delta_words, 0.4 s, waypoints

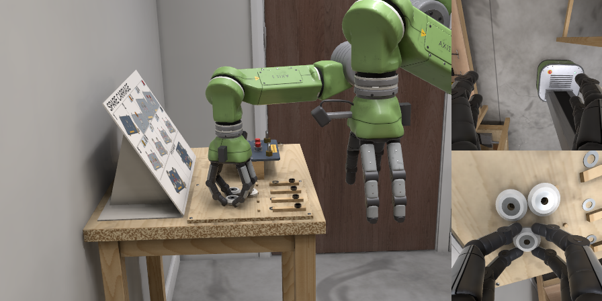R -9 493 1215, 0 100 1, 93 0 -36, 11, tips 19 -13 146, 18 14 145, -18 14 145, -18 -13 145. L 203 327 799, 0 100 0, 1 0 100, 126, tips 18 74 147, 18 -74 147, -18 -74 147, -18 74 147. Base. Camera 1336, -1 30 95, 100 5 0

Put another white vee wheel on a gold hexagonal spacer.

R right 8 up 28 away 23 close 11t500507497i500490496m500490497r500509497 L right 0 tipaway 0 B500500500
